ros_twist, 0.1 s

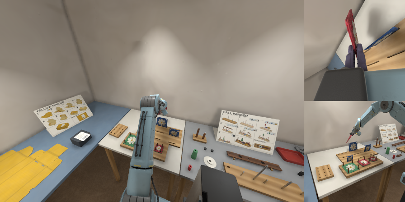R 170 -752 219, 12 -65 -75, -69 48 -53, 6. Base. Camera -29 99 818, 30 -82 -50, -94 -34 0

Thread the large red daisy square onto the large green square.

twist: {linear: {x: 0.209, y: 0.184, z: -0.004}, angular: {x: -0.63, y: 1.05, z: 0.85}}
gripper: {position: 0.000}
cmd_vel: {linear: {x: 0.000, y: 0.000}, angular: {z: 0.00}}
